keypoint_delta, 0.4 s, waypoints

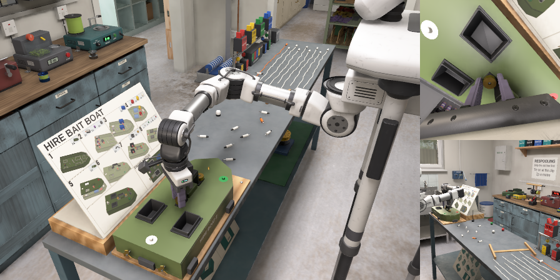R -102 690 751, 0 100 0, -47 0 88, 32. Base. Camera 790, -1 55 84, 100 2 0

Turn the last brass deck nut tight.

R502500498536500537464500464 B500500500
